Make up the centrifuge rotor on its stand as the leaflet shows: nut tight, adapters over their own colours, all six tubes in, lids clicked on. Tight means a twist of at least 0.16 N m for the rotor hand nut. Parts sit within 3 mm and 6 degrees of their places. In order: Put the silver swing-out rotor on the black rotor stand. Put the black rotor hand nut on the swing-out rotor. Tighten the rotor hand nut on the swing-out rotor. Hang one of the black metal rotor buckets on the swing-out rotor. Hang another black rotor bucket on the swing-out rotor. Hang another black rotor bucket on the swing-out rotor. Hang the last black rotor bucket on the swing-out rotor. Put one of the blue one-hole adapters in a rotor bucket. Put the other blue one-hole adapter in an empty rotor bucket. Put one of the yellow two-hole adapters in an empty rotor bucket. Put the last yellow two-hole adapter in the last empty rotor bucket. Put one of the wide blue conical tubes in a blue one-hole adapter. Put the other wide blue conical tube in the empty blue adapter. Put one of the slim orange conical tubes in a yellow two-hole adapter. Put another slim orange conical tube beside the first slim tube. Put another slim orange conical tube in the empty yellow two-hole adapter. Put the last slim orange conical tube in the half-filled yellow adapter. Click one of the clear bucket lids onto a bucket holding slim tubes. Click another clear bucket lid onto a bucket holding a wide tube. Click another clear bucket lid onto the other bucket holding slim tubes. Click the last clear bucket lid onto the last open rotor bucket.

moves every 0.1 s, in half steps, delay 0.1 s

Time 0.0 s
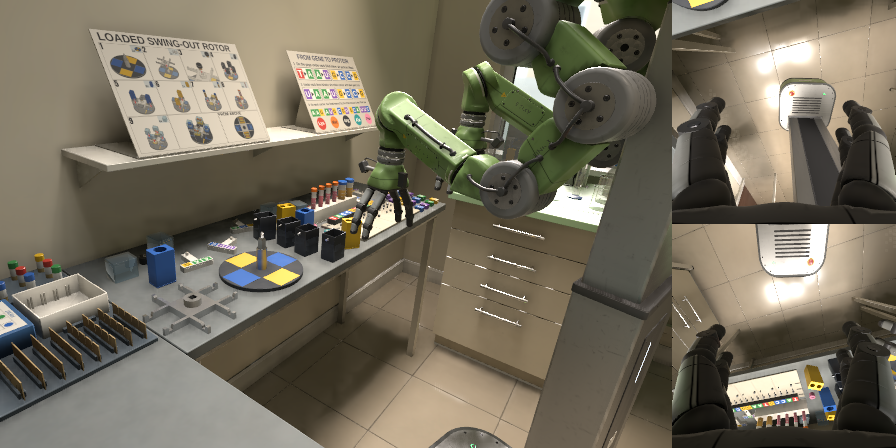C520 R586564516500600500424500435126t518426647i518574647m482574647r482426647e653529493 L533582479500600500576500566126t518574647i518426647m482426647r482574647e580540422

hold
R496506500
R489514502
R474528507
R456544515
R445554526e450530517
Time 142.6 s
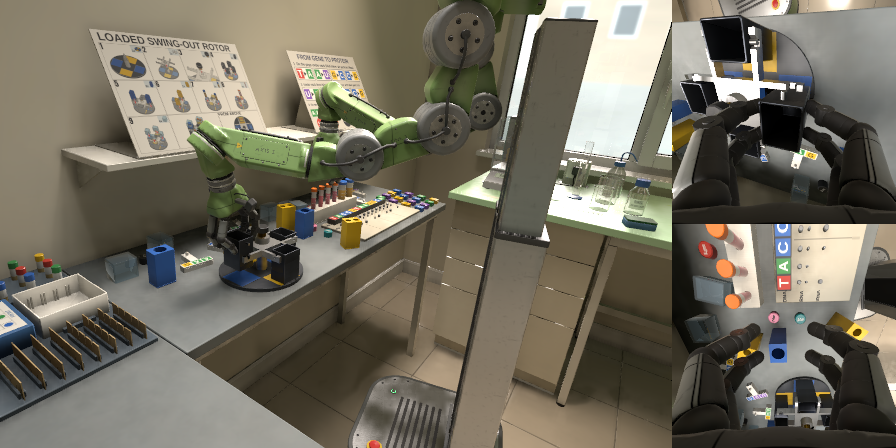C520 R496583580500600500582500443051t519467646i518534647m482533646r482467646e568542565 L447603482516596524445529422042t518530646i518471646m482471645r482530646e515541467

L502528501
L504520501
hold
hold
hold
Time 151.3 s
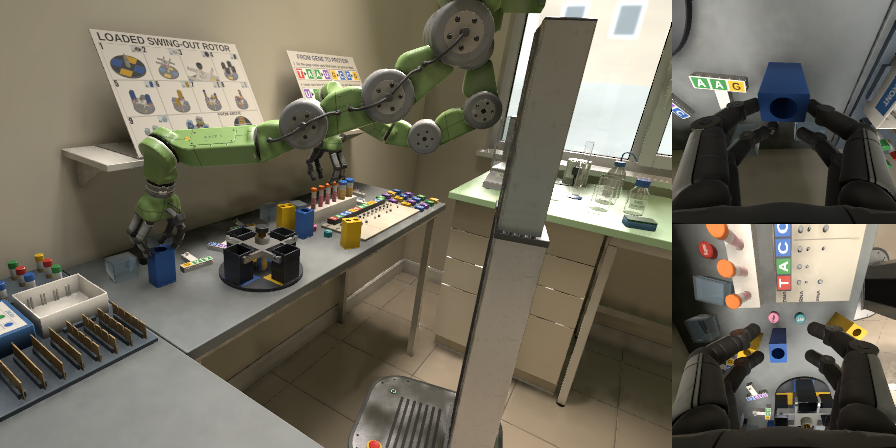C520 R496583580500600500582500443051t519467646i518534647m482533646r482467646e568542565 L399605479479597516438500421047t518531646i518467647m482473646r482526646e487526468

L516428491500532500500t500495499i500507499m500501500r500499500
L530406484500552500500t500491498i500512497m500507498r500493498
L540402479500564500500t500488497i500517496m500512497r500488497
L553414484501568498500t500490498i500515497m500508498r500492498
L569436495501570498500t500490498i500514497
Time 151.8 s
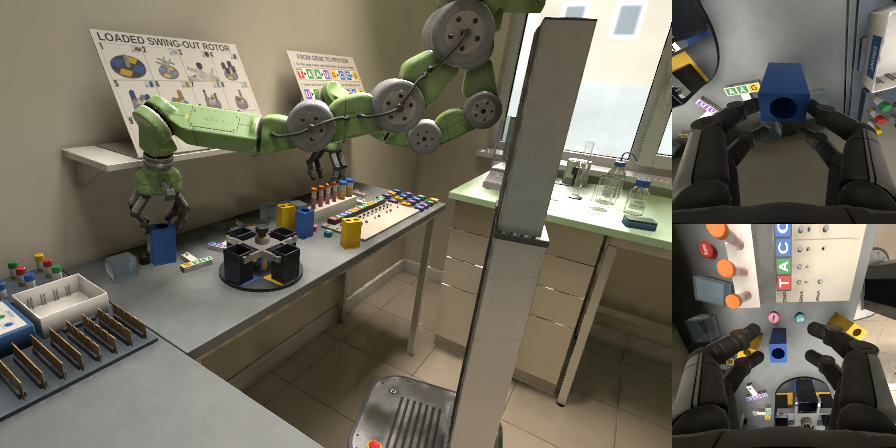C520 R496583580500600500582500443051t519467646i518534647m482533646r482467646e568542565 L405585476487597523412499452046t518530646i518468646m482479644r482520644e492525464

L581456508501570498500t500492499i500511498m500497501r500503501
L590476518501572498500t500493499i500508499m500495502r500506502
L596490524501572498500t500494499i500507499m500493502r500507502
L601500529499572497500t500495499i500506499m500494501r500506501
L600504530499568497500t500496499i500505499
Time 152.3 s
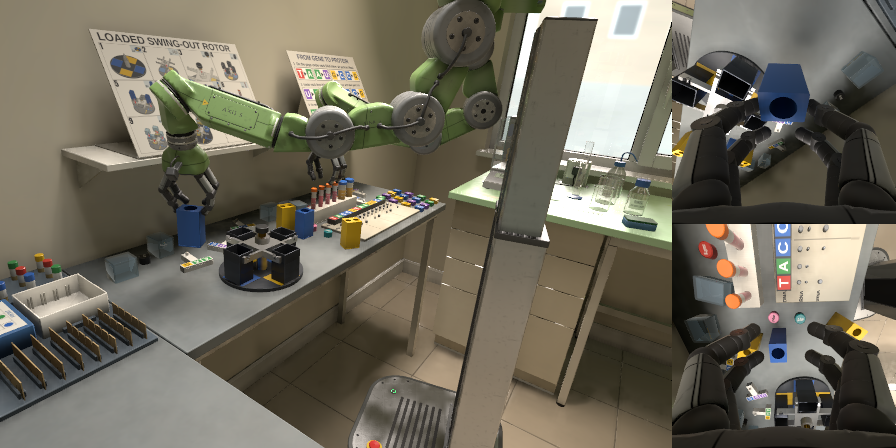C520 R496583580500600500582500443051t519467646i518534647m482533646r482467646e568542565 L428577479503597526401499515047t518530647i518467647m482475646r482524645e504530466

L593506530501560496500m500497500r500503500
L582508528501548496500t500497500m500497501r500503501
L559506519501532498500i500505500
L536502512499518497500t500495499i500507499m500501500r500499500
L519500507499510497500
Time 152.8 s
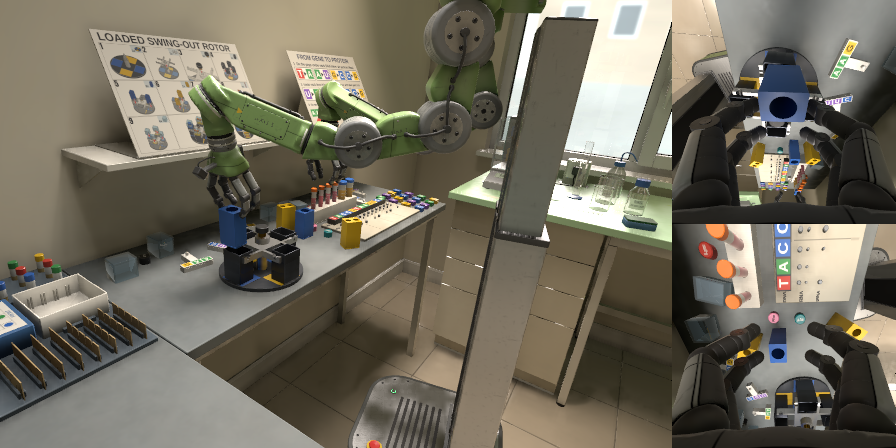C520 R496583580500600500582500443051t519467646i518534647m482533646r482467646e568542565 L448578485513597522416499555048t518531647i518467647m482470646r482528646e516533469

Lt500496499i500506499m500501500r500499500
L502500501501500498500
Lt500497499i500505499m500499500r500501500
L503498499m500499500r500501500
Li500504499m500498500
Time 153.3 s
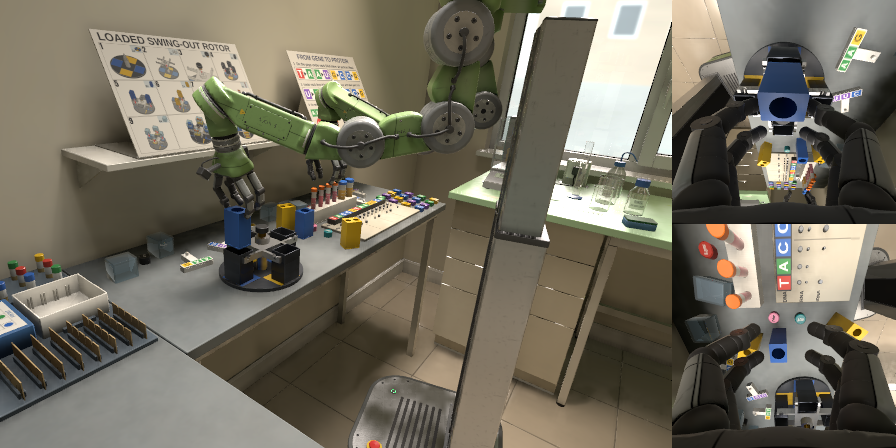C520 R496583580500600500582500443051t519467646i518534647m482533646r482467646e568542565 L449579486515596521418500557047t518530647i518467647m482471646r482528646e516533469

Lm500499500r500501500
Lt500495499i500508498m500502499r500498499
Lt500493499i500511498m500505499r500495499
Lt500492499i500512498m500507499r500494499
Li500511498m500504499
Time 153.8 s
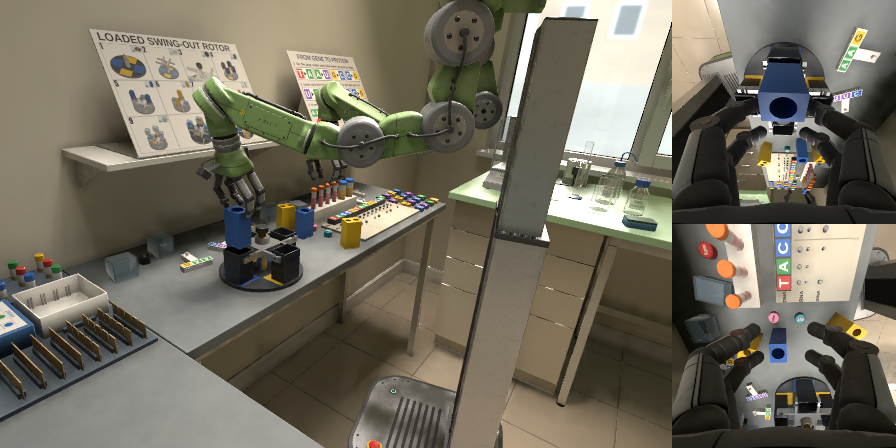C520 R496583580500600500582500443051t519467646i518534647m482533646r482467646e568542565 L449579486515596521418500557047t518530647i518467647m482473645r482525645e516533469

Lt500494499i500508499m500501500r500499500
Lt500495499i500507499m500497501r500503501
Lt500496499i500506499m500496501r500504501
Li500506499m500496501r500504501
Lt500497499i500505499r500503500
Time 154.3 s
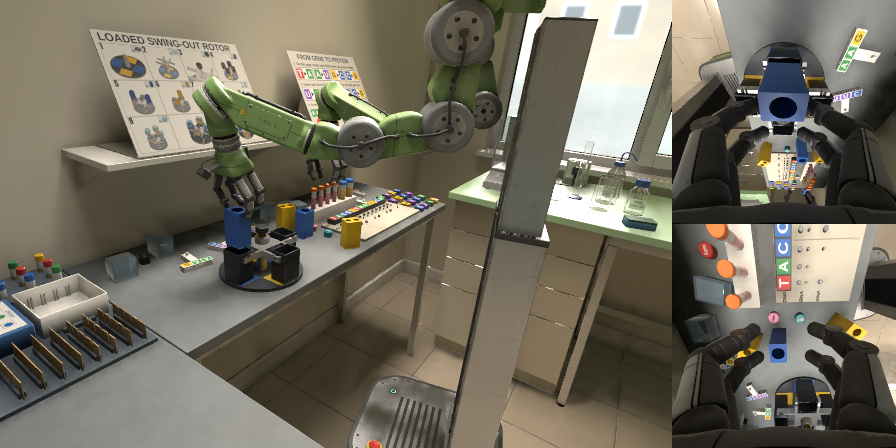C520 R496583580500600500582500443051t519467646i518534647m482533646r482467646e568542565 L449579486515596521418500557047t518530647i518467647m482473646r482526646e516533469

Lm500498500
Li500504499m500498500r500502500
hold
Lt500496499i500506499m500501500r500499500
Lt500494499i500509498m500504499r500496499
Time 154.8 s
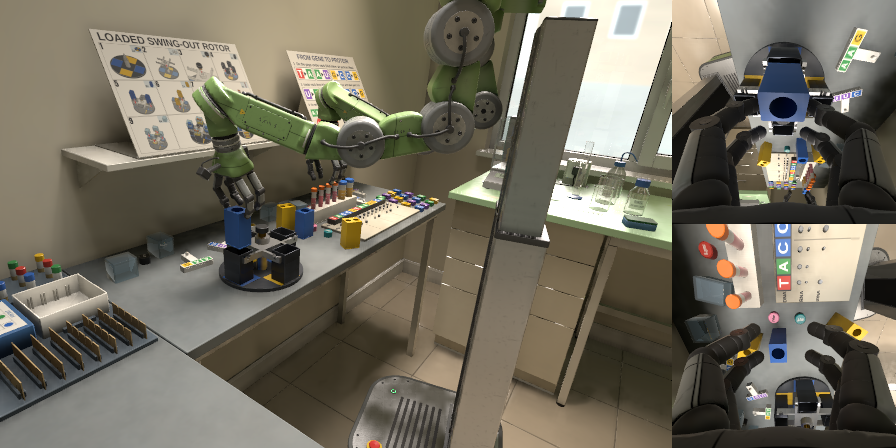C520 R496583580500600500582500443051t519467646i518534647m482533646r482467646e568542565 L449579486515596521418500557048t518530647i518467647m482471646r482528646e516533469

L502500501499500502500t500493499i500511498m500505499r500495499
L502504501499500504500i500510498
L504508501499500504500t500495499i500508499m500501500r500500501
L503510503499500504500t500496499i500506499m500498500r500502500
L504510501m500497501r500503501
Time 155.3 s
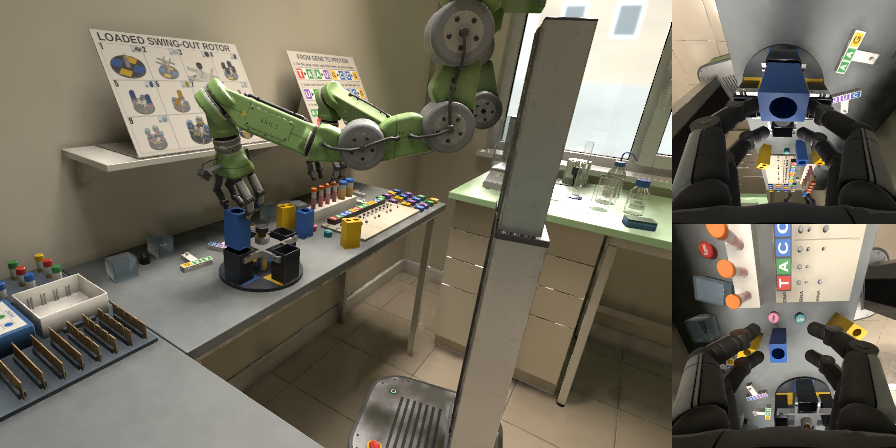C520 R496583580500600500582500443051t519467646i518534647m482533646r482467646e568542565 L449580486513597521418499557047t518530647i518467646m482475645r482525646e517535469

L502508501t500497499i500505499m500496500r500503500
L502508501m500497501
L502510501i500504499r500502500
L504510500t500496499i500506499m500500501r500501500
Lt500493499i500510498m500505499r500496499
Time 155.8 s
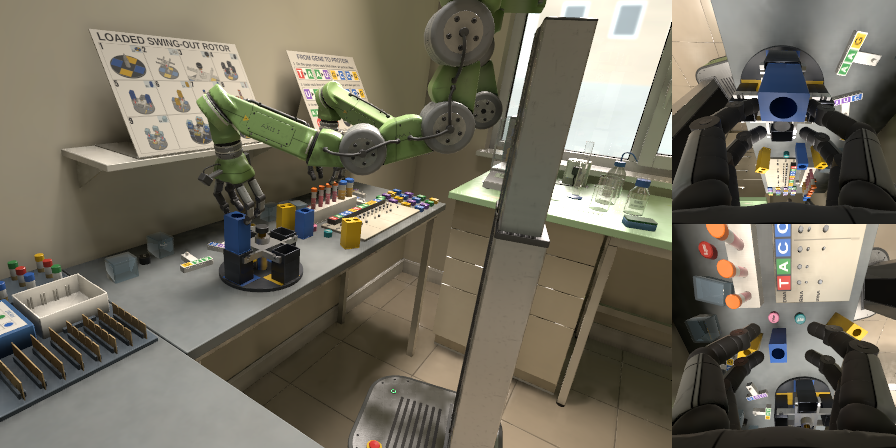C520 R496583580500600500582500443051t519467646i518534647m482533646r482467646e568542565 L449584486513597520418499557048t518531647i518467646m482471646r482528646e517537469

L502498501t500491499i500513498m500507499r500493499
Lt500492498i500511498r500495499
Lt500494499i500509499m500501500r500499500
L502502501t500496499i500506499m500496500r500503501
L502512501r500505501
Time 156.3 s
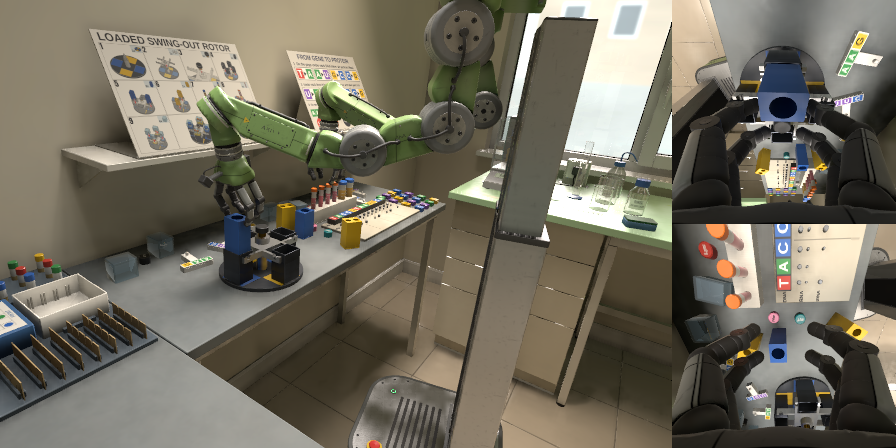C520 R496583580500600500582500443051t519467646i518534647m482533646r482467646e568542565 L449584486513597520418499557047t518530647i518467647m482476646r482523645e517537469

L503526499t500497500i500505500m500495501
L503546499500498500500r500503500
L503558499t500497499r500502500
L504556500i500504499m500498500
L502542501r500501500
